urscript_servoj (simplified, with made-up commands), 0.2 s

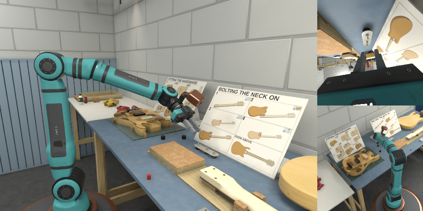R joints 31 -7 118 -60 51 90, 507 -438 87, 4 -81 -59, 100 5 0, 26. Camera -194 -1032 405, 62 76 -22, 77 -63 0
servoj([0.5329, -0.1136, 2.0533, -1.0520, 0.8915, 1.5666])
rq_move(195)

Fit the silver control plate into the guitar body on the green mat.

servoj([0.5752, -0.0202, 1.9932, -1.0865, 0.9893, 1.6838])
